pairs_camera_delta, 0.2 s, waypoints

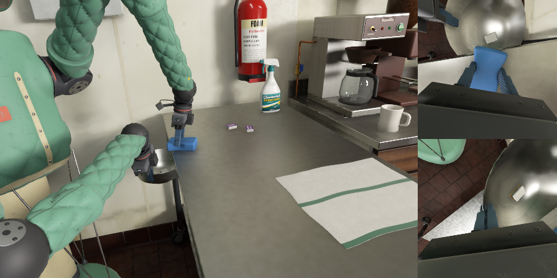R -216 142 1031, 11 72 68, 8 -69 72, 3. L -116 4 1083, -13 90 42, 15 -40 90, 50. Camera 1366, -6 -91 -40

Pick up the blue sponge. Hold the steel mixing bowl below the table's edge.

R: position x=+0 y=-1 z=-1 rotation rx=+0.0 ry=+0.2 rz=+0.3 grip=-3 | L: position x=+0 y=+1 z=+0 rotation rx=+0.1 ry=-0.1 rz=+0.2 grip=-1
